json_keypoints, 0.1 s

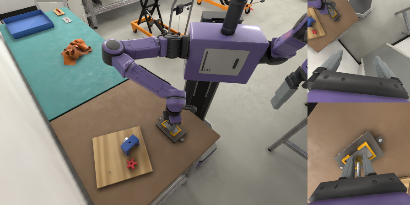R 362 -218 42, 0 0 -100, 95 31 0, 27. L 530 63 460, 0 0 -100, 0 100 0, 94. Base. Camera 825 -265 787, -63 -6 -78, -10 100 1
{"right": {"points": [361.8, -217.3, 162.0, 339.4, -224.8, 42.0, 384.0, -210.4, 41.9]}, "left": {"points": [529.9, 62.8, 579.8, 529.9, 119.8, 459.9, 529.9, 5.8, 459.8]}, "base": [0.0, 0.0, 0.000]}

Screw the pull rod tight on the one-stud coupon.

{"right": {"points": [360.7, -216.5, 162.8, 337.0, -229.5, 42.9, 384.4, -204.1, 42.8]}, "left": {"points": [529.8, 63.1, 579.8, 529.9, 120.1, 459.8, 529.9, 6.1, 459.8]}}
